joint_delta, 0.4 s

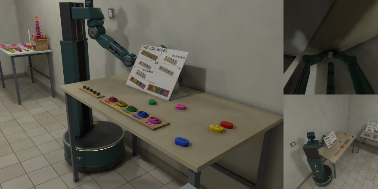R joints 8 50 67 -28 -94 -67, 726 -123 24, 62 6 -78, 34 87 34, 22, tips 0 -18 155, 13 8 155, -22 13 153. Torso joints 481. Base. Camera 970 -1752 495, -28 91 -32, 96 29 0

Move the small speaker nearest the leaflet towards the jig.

R499509515497480489497t500502500i498499500m499501501 B500500500
